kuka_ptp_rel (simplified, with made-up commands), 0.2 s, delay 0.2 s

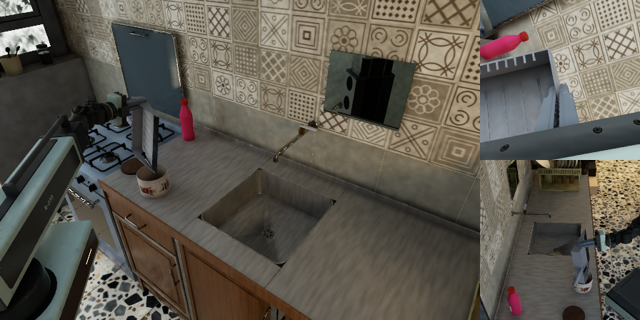R joints -89 69 -73 -39 -6, 214 787 1283, 61 77 -18, 20 6 98, 3. Torso joints 829. Camera 486 -444 1816, 7 82 -57, 99 -11 -4

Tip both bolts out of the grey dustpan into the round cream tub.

PTP_REL {A1 -1.08, A2 -4.8, A3 -8.16, A4 -0.99, A5 3.54}
GRIP(0.0)
